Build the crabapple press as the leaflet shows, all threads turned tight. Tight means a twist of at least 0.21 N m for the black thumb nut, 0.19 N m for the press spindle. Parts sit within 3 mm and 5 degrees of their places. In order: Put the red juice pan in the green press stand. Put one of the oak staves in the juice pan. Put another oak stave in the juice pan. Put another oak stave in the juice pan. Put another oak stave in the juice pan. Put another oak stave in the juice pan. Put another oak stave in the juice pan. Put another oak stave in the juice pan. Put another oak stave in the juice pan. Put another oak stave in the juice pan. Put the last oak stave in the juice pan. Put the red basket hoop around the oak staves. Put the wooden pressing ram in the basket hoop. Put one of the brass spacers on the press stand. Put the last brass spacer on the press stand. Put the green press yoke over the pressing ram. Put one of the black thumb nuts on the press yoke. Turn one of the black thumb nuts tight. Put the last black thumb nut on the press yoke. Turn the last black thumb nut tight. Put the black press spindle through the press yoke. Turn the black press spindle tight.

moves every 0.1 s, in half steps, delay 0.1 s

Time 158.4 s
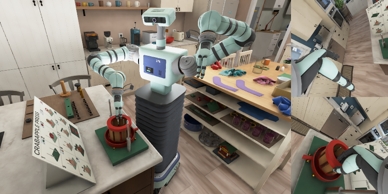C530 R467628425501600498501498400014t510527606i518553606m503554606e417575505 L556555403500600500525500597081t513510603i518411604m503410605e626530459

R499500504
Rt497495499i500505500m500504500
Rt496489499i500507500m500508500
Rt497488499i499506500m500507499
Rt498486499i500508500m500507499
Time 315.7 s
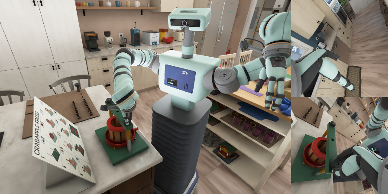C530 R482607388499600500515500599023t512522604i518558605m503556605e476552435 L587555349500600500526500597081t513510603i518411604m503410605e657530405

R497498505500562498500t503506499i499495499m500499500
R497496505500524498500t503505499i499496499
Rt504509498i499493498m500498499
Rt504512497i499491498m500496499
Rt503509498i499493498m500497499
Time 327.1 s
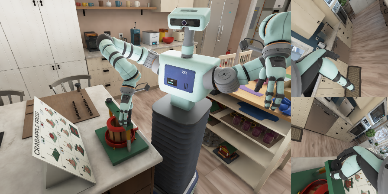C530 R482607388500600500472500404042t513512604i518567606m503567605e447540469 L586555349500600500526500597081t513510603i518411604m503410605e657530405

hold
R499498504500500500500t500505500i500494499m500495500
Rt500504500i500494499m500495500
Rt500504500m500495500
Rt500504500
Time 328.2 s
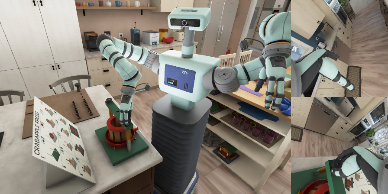C530 R482607388500600500469500405022t513522604i520557605m504556604e447540469 L587555350500600500526500597081t513510603i518411604m503410605e657530405

R500498500500592500500t503533484i497478491m500489496
R500498500500602500500t502527490i498482494m500493498
R498498502500604502500t502520493i499487496m500496498
R498498502500604502500t503512497i498492498m500498499
R498498502500604502500t503508498i499495499m500499500
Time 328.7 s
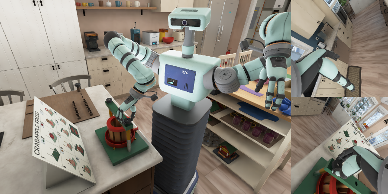C530 R482608388500600500407500463024t511521604i519557605m503557604e461535455 L587555349500600500526500597081t513510603i518411604m503410605e657530405

R498498502500602500500t503508498i499496499
R500498502500602500500t504511498i499494499m500498500e548526452
R500498502500602500500t504518495i499490497m500495498
R501498504500602500500t505528490i499482494m500491497
R500498502500602502500t505535484i499476490m501488495
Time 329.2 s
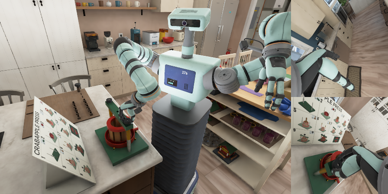C530 R482608388500600500417500557024t512521604i518557605m503557605e475539441 L586555349500600500526500597081t513510603i518411604m503410605e657531405

R502498502500602500500
R503498504500600500500i499475490m501486495
R503498504500600500500t504530487i499477492m501487496
R502498502498602500500t503525491i500481494m500490498
R502498502498602500500t501520494i501484496m501493498e454548507
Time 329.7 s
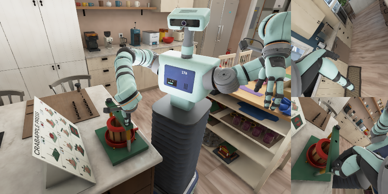C530 R482608388499600500501500600022t515522604i517558605m503557605e479549435 L586555350500600500526500597081t513510603i518411604m503410605e657531405

R502498502500602500500t500514496i499488496m500494498
R500500500500600498500t498510498i498491498m500496499
R500500500498600498500t498507498i498493498m500497499
R500498500498580500500t497505499i499494499m500498499
R500498500498540498500m500497499
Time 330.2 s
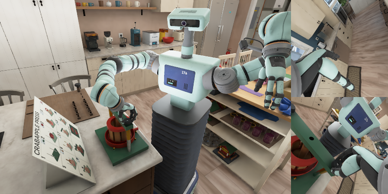C530 R482608388499600501581500558024t514521604i518558605m503557605e462562442 L586555350500600500526500597081t513510603i518411604m503410605e657531405

Rt498510498i499491498m501496499
Rt500518495i499486496m501493498
Rt501523493i499484495m501491497
R502498498498498500500t500511497i499492498m500496499
Rt500499500i500501500m499500500
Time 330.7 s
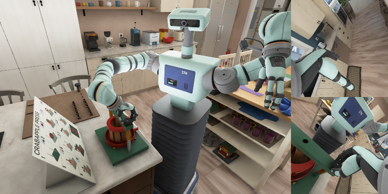C530 R482608388500600501587499549023t514521604i519557605m504557605e458565445 L586555350500600500526500597081t513510603i518411604m503410605e657531405

Rt499498500i500502500m499501500
Rt499498500i500502500m500502500
Rt499498500i500502500m500503500
R500498502t499497500i499502500m500503500
Rt499493500i499507500m500508500
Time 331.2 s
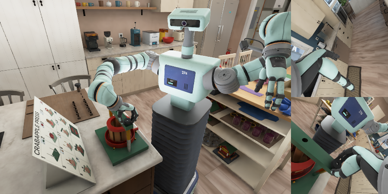C530 R482608387500600501587500550030t513518604i519561606m503560605e458565445 L587555349500600500526500597081t513510603i518411604m503410605e657531405

Rt500494500
Rt500496500i500504500
hold
hold
hold
R501498504500476500500
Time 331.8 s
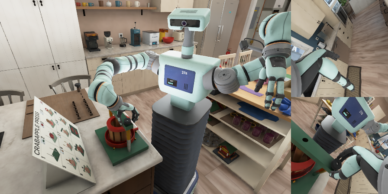C530 R482608387500600500587500550042t513512604i518567606m503567605e458565445 L586555349500600500526500597081t513510603i518411604m503410605e657531405

R501498504500434500500
R501496504498406500500
R503494504498396500500
R503496504500394502500
R499496504500394502500
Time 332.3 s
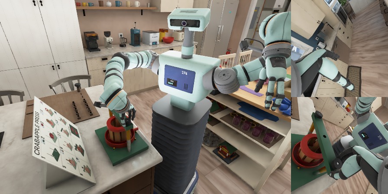C530 R482608387500600500532500595042t513512604i518567606m503567605e471556437 L587555349500600500526500597081t513510603i518411604m503410605e657531405

R497496507500394500500
R497496507500394500500
R499498504500396500500e497466515
R499496504500396500500
R499496504498396500500
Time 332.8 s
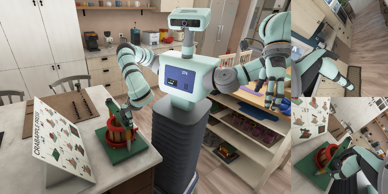C530 R482608388500600500437500578042t513512604i518567606m503567605e479544437 L586555350500600500526500597081t513510603i518411604m503410605e657530405

R501498504498396500500
R501498504500398500500
R499496504500396500500e451482544
R499496504500396498500
R499498504500398498500
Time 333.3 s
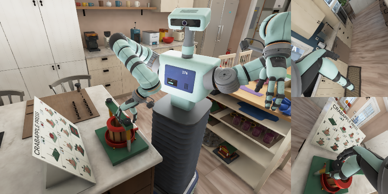C530 R482608388500600500401500489042t513512604i518567606m503567605e469536447 L587555349500600500526500597081t513510603i518411604m503410605e657530405

R498498502500398498500
R498498502500396498500
R498498502500420500500
R499498504500464500500
R500498502500492498500
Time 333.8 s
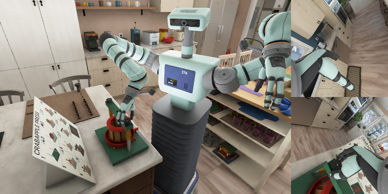C530 R482608388499600500443500418042t513512604i518567606m503567605e453537463 L586555350500600500526500597081t513510603i518411604m503410605e657530405

hold
hold
Rt500506500i500495500m500494500
Rm500490500
Rt500506500i500494500m500495500
